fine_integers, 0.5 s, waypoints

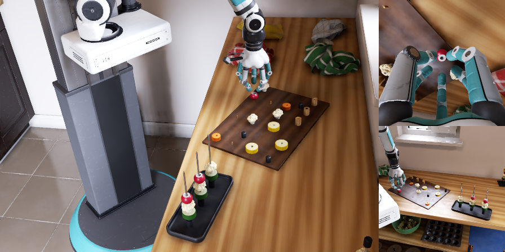R 368 413 892, 0 0 -100, -17 99 0, 39, tips 0 -27 146, 26 -9 147, 16 22 147, -16 23 147, -26 -8 147. Base. Camera 1431 -606 1797, -67 45 -59, 61 79 -8
36831,41312,89195,-2698,31280,-57,3877,0,-2711,14645,2612,-863,14678,1616,2201,14691,-1610,2258,14681,-2643,-828,14676,0,0,0

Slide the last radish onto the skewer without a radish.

36843,41303,86981,-2838,31279,-26,3888,0,-2720,14645,2538,-803,14680,1610,2191,14695,-1610,2272,14677,-2656,-824,14671,-7,-21,1
